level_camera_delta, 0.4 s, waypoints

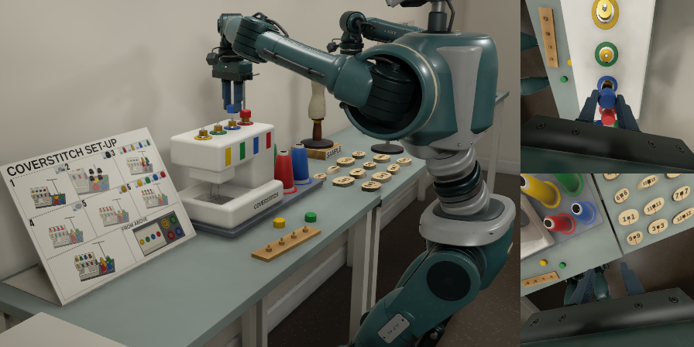R 259 300 1742, -1 100 1, 67 0 74, 46. L -74 299 1577, 0 100 0, -69 0 72, 31. Base. Camera 599, 0 30 96, 100 0 0

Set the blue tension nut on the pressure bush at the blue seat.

R500500500 L499506500500500500470 B500500500
